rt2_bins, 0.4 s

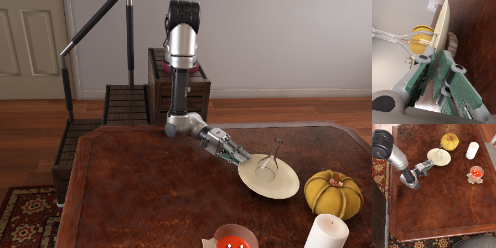R 383 -737 50, 62 -77 -12, -7 9 -99, 10. Camera 15 -1547 695, 17 84 -52, 99 -16 7

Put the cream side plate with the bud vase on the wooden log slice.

0 128 129 121 149 146 129 254
